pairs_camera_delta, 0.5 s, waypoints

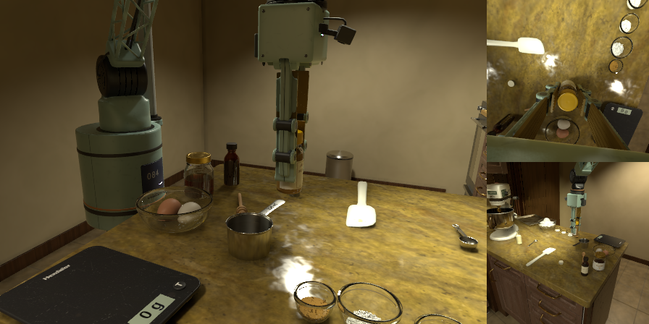R 79 1 602, 0 96 29, -38 27 -89, 41. Camera 321, 1 -96 -28

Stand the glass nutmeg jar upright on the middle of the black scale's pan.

position x=-171 y=+25 z=-90 rotation rx=-0.3 ry=-0.1 rz=+0.7 grip=-13
